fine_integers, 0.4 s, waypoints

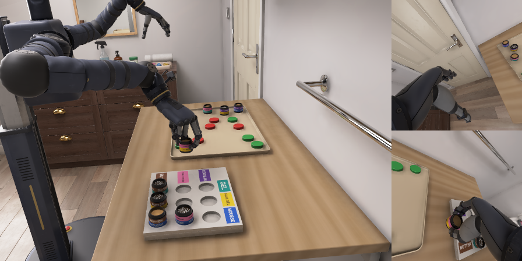R 399 -466 89, 0 0 -100, 68 -73 0, 31, tips 15 24 124, 24 71 125, 6 71 125, -10 42 56, -22 42 50. L 495 269 320, 0 0 -100, -100 0 0, 96, tips 15 12 123, 21 -106 124, 4 -106 125, -13 -107 122, -28 -104 102. Base. Camera 183 -1261 467, 28 88 -38, 95 -32 -6
39857,-46604,8915,29244,11473,-71,3140,1526,2446,12386,2364,7091,12538,566,7081,12455,-1009,4248,5589,-2202,4213,5046,49519,26883,31976,22205,-22213,9,9600,1508,1202,12308,2107,-10566,12424,402,-10619,12530,-1250,-10691,12154,-2810,-10437,10222,0,0,0

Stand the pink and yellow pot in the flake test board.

34774,-61159,8732,30013,9259,22,1632,1725,4640,11777,2218,5885,12241,555,6082,12148,-1057,4199,5661,-2166,4214,5032,49531,26880,31974,22212,-22219,5,9600,1508,1202,12308,2107,-10566,12423,402,-10619,12530,-1251,-10691,12154,-2811,-10437,10222,-2,-1,-1
